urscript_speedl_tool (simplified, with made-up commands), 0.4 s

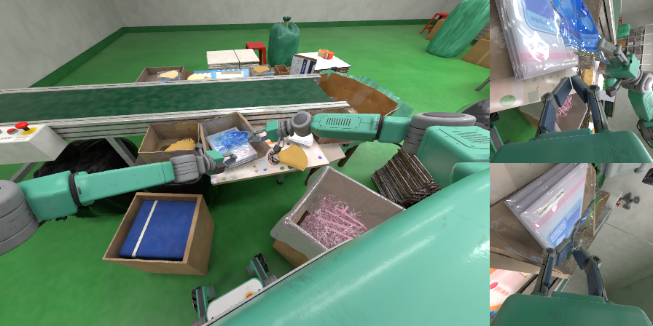R 26 478 542, -87 46 17, -47 -88 -4, 3. L -47 489 432, 61 49 62, 35 -87 35, 3. Base. Head -25 50. Camera 1234, 0 77 64, 100 0 0

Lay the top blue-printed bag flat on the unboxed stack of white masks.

right: speedl(in_tool([0.000, 0.000, 0.000, 0.00, 0.00, 0.00]), a=5)
right: rq_move(255)
left: speedl(in_tool([0.005, -0.003, -0.012, -0.01, -0.05, 0.01]), a=5)
left: rq_move(255)
set_base([0.000, 0.000, 0.000])
set_head([0.00, 0.00])
